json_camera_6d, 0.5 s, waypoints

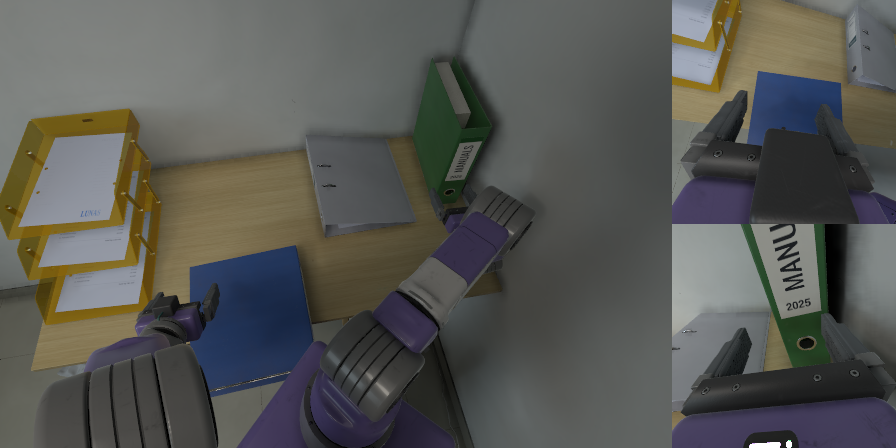R 322 -89 1037, -18 -79 58, 98 -11 16, 94. L -288 141 717, -10 -31 95, 99 -16 5, 94. Camera 952, 0 -53 -85
{"right": {"position": [0.322, -0.089, 1.037], "rotation": [0.066, -0.599, -0.798, 0.981, -0.108, 0.163], "gripper": 0.094}, "left": {"position": [-0.288, 0.141, 0.717], "rotation": [-0.136, -0.938, -0.320, 0.985, -0.161, 0.053], "gripper": 0.094}}

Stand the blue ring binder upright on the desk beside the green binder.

{"right": {"position": [0.193, 0.024, 0.981], "rotation": [0.259, -0.862, -0.435, 0.786, -0.074, 0.614], "gripper": 0.094}, "left": {"position": [-0.288, 0.141, 0.717], "rotation": [-0.136, -0.938, -0.320, 0.985, -0.161, 0.053], "gripper": 0.094}}
